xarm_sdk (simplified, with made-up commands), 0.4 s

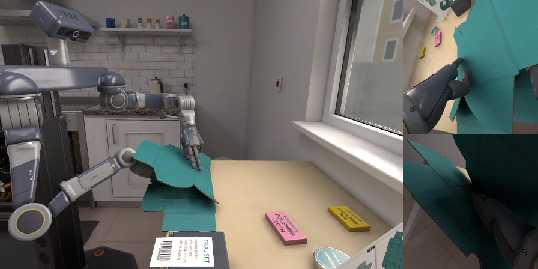R 438 72 777, 25 19 -95, 73 60 32, 30, tips 56 104 74, 27 143 97, 4 154 101, -18 144 98, -40 123 85. L 451 177 868, -10 12 -99, -65 75 16, 52, tips 29 -83 89, 28 -146 94, 5 -154 102, -10 -37 58, -21 -38 55. Base. Camera 797 -692 1231, -30 92 -26, 95 32 1
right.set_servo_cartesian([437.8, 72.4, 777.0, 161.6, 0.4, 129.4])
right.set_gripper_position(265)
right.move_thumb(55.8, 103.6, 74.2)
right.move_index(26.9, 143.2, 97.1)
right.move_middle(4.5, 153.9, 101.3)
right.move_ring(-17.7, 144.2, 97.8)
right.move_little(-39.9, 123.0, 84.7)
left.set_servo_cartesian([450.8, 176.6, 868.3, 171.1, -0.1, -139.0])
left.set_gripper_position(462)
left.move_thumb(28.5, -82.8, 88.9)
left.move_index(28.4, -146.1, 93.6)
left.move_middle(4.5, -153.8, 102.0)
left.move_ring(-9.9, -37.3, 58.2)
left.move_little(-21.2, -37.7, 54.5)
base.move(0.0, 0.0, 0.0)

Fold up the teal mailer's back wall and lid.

right.set_servo_cartesian([433.6, 69.3, 760.0, 166.3, 0.1, 129.3])
right.set_gripper_position(136)
right.move_thumb(55.3, 103.8, 74.9)
right.move_index(26.8, 135.3, 104.1)
right.move_middle(5.4, 132.9, 119.4)
right.move_ring(-17.5, 136.2, 105.8)
right.move_little(-40.0, 123.0, 84.7)
left.set_servo_cartesian([449.5, 178.1, 864.2, 170.2, -0.1, -139.7])
left.set_gripper_position(312)
left.move_thumb(27.6, -83.8, 85.9)
left.move_index(23.4, -136.4, 104.2)
left.move_middle(4.5, -153.2, 101.5)
left.move_ring(-10.0, -36.8, 58.8)
left.move_little(-20.4, -37.3, 55.0)
base.move(0.1, -0.1, 0.0)
